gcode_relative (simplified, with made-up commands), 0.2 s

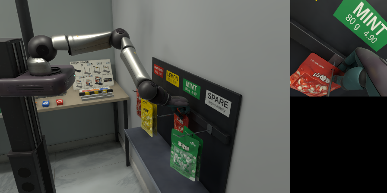R 673 -103 1091, 33 10 -94, 91 25 34, 0, tips 15 41 125, 16 55 126, 6 43 71, -10 40 63, -21 40 57. Camera 438 -947 1522, 7 93 -36, 100 -8 0

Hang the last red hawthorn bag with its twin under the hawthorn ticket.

G91 G1 X-2.5 Y-1.3 Z0.6 A-0.6 B1.9 C0.0 S0.0
